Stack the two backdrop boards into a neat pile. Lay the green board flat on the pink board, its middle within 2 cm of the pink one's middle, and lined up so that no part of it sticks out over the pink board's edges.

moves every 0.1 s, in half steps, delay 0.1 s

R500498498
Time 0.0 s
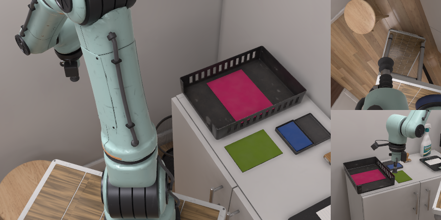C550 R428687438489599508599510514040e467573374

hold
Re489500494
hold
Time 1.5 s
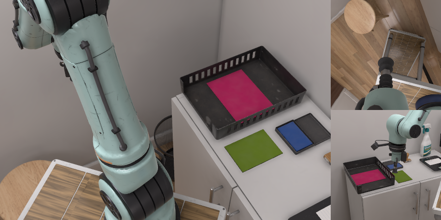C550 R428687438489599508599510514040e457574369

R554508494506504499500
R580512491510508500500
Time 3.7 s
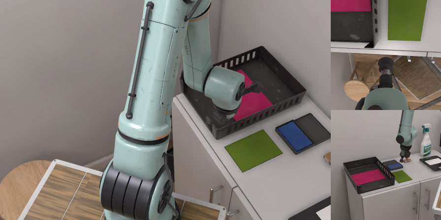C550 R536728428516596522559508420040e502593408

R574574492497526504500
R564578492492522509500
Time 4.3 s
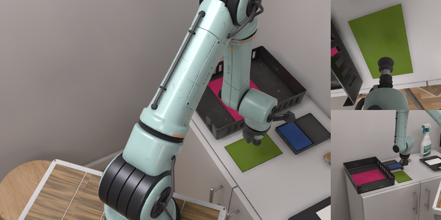C550 R554752427512599512540506408040e522613418

R500520498
R500504498
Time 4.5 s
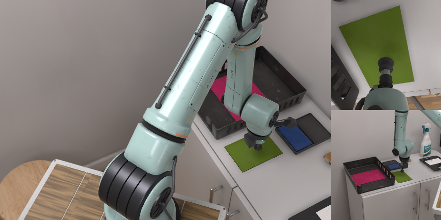C550 R555757427511599511539505408040e525617420

hold
hold
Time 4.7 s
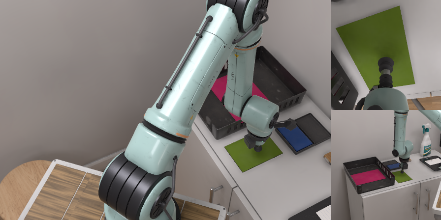C550 R556758427511599510539505408040e525618421

hold
hold
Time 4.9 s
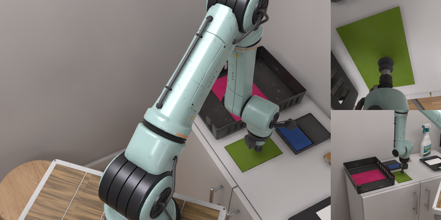C550 R556758427511599510539505408040e525618421

R496496497
R496494497
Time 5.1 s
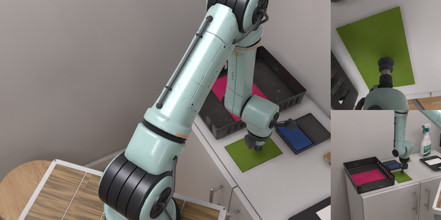C550 R556758427511599510539505408040e525618421

hold
hold
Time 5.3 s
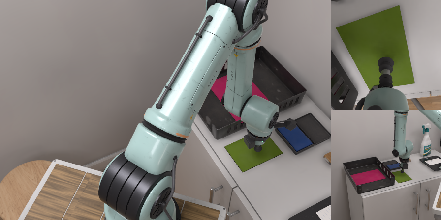C550 R555757427511599511539505408040e525618421

hold
R496500499500500500460
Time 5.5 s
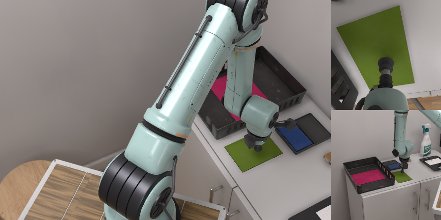C550 R555757427511599511539505408040e525618420

R495504503
R495506505
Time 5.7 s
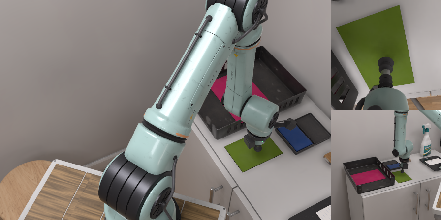C550 R555757427511599510539505408040e525618421

R495506503
R495506503
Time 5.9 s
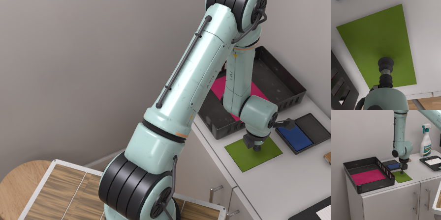C550 R555759428511599510539505408000e524619422

R493506505
R493506505
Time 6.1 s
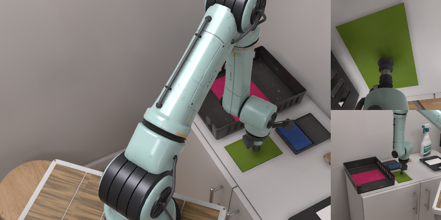C550 R554760428511599510539505408000e524620423

R495506505
R495506503
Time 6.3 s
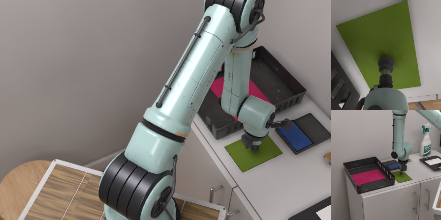C550 R554761429511599510539505408000e524621424

R496506501
R498508502
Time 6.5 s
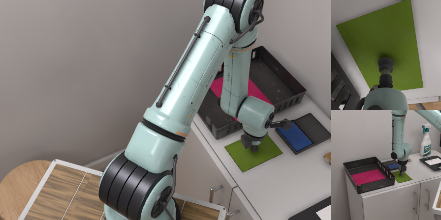C550 R553762429511599510539505408000e524622424

R498508500
R498508498
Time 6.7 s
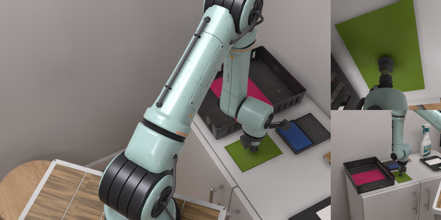C550 R553763430511599510539505408000e524623425

R498508498
R498498498
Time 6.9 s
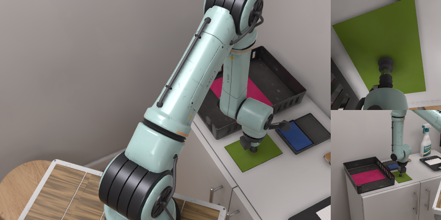C550 R553764430511599510539505408000e524624425

hold
hold
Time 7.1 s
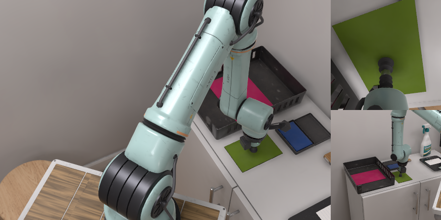C550 R553763430511599510539505408000e524624425

hold
hold
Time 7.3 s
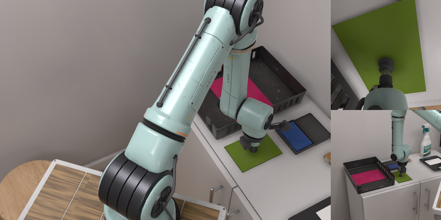C550 R553764430511599510539505408000e524624425

hold
R500484500
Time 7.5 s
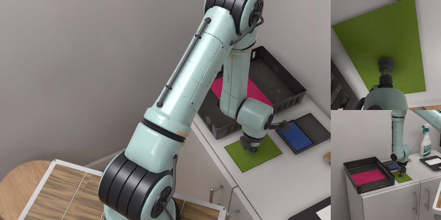C550 R553764430511599510539505408000e524624425

R498468500502500498500
R498450498
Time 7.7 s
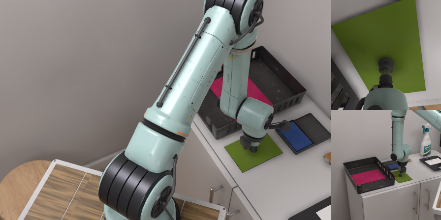C550 R553761430511599510539505408000e523621424

R500432498502504498500
R498422502509512495500
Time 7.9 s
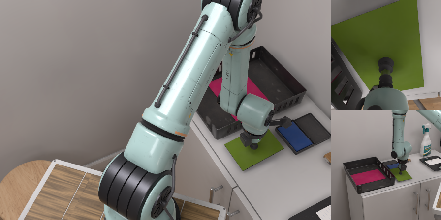C550 R553755430512599511539506408000e520614420

R497420508515522492500
R498430512517528493500
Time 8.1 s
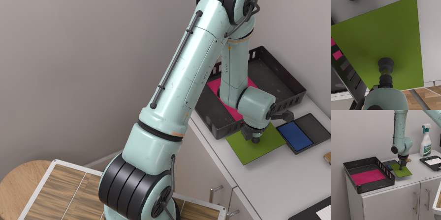C550 R553746430515598515533509406000e516607416

R498442514519528495500
R497450520519528497500
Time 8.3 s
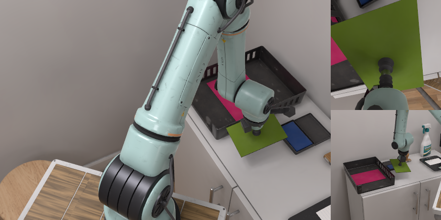C550 R553739432519596520523515404000e513602413

R498456526519530497500
R497462532518530501500
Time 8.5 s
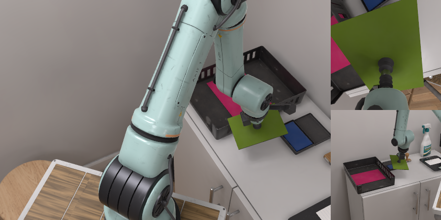C550 R553734434523594524512522403000e509599411

R496464538518530503500
R497470544517530507500
